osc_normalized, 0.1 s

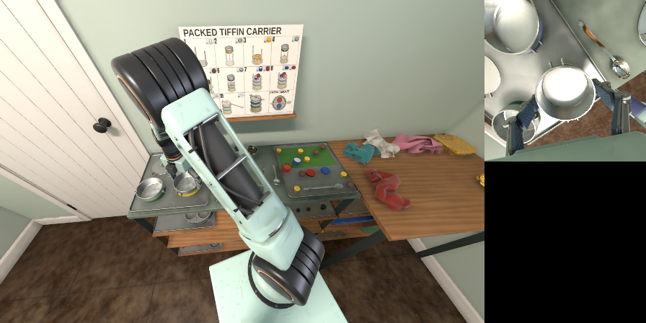R 482 202 68, 0 0 -100, -61 -79 0, 115. Base. Head -20 48. Camera -6 108 688, 63 -23 -74, -34 -94 0

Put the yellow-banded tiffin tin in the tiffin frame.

[-0.011, -0.024, 0.139, 0.001, -0.003, -0.082, -0.55, 0.000, 0.000, 0.000, 0.000, 0.000]
